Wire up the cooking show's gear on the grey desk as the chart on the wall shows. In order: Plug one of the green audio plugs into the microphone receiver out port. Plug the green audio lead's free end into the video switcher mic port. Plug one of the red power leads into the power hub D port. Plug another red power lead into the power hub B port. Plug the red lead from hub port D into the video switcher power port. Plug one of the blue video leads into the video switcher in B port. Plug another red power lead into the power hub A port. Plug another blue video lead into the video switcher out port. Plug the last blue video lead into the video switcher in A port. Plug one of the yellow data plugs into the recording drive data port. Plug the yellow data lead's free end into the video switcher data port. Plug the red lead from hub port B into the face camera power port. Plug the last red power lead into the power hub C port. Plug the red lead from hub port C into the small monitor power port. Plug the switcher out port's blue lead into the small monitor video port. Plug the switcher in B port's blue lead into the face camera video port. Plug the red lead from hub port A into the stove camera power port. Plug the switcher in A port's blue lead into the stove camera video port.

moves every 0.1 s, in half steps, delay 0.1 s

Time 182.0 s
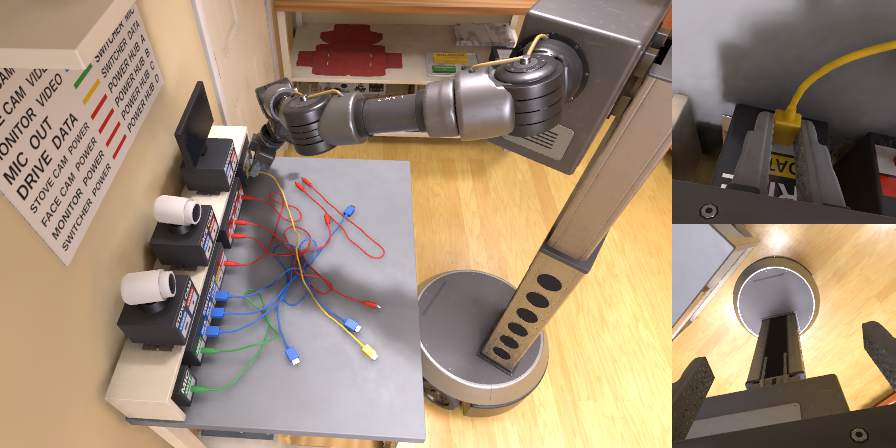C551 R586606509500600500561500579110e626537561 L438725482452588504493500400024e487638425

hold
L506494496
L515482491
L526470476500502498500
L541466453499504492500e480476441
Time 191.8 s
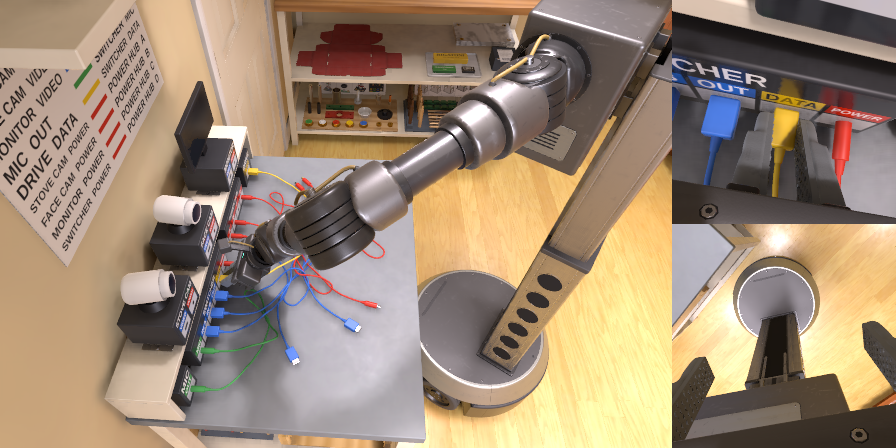C551 R587606509499600500561500579110e626537561 L431725392433574506509500600017e494623349

L502500502
hold
hold
hold
hold
L502500502500502500510
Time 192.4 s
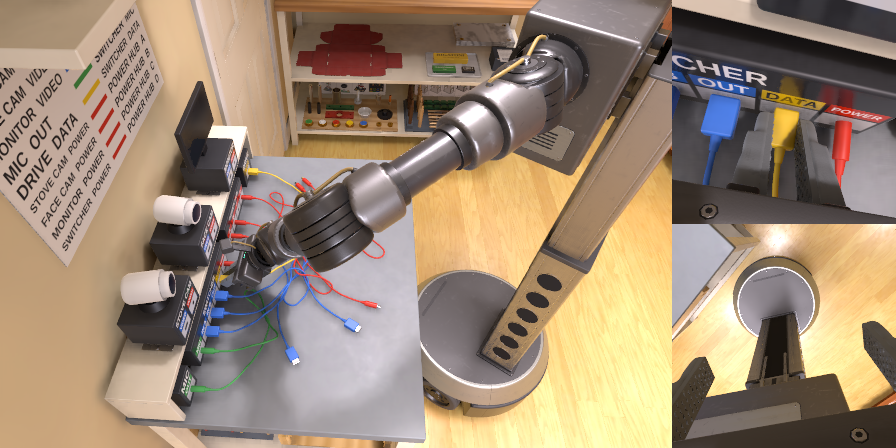C551 R586606509500600500561500579110e626537561 L431725392432573505508500600017e495623349

L502500502500500500508
L502500502500500500500
hold
L506494500
L518484501
L535472505500504500500
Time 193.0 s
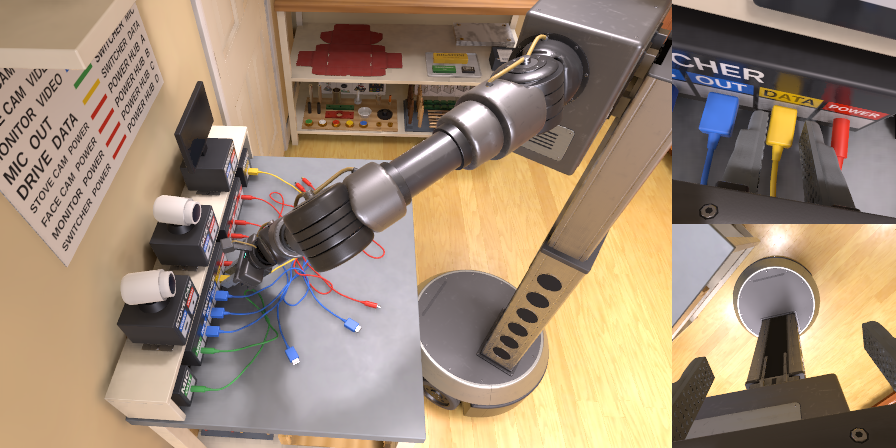C551 R586606509500600500561500579110e626537561 L432724393432573506508500600025e495623349

L551466514500514500500
L564464527500524500493
L573468539500536498500
L576472548500544498500
L572478551500548498500
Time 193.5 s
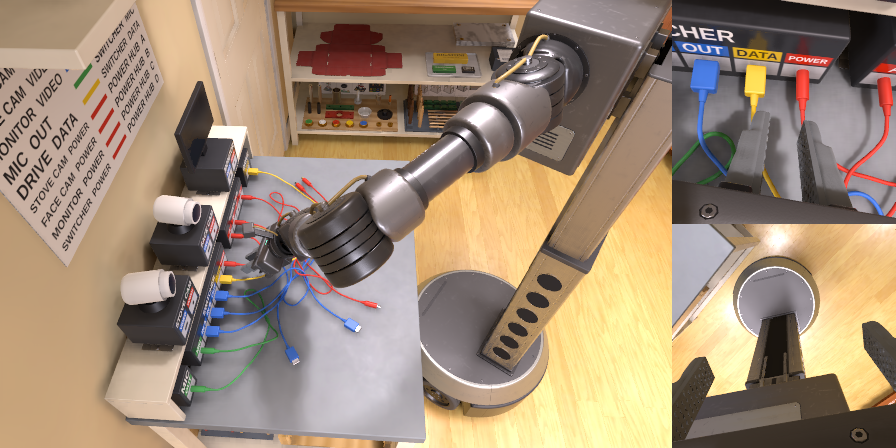C551 R587606509500600500561500579110e626537561 L447716398434573517526501597018e501619339

L570484551502552498500
L568488553502554498500
L566492553500554498500
L564494555500552498500
L564498557500552498500
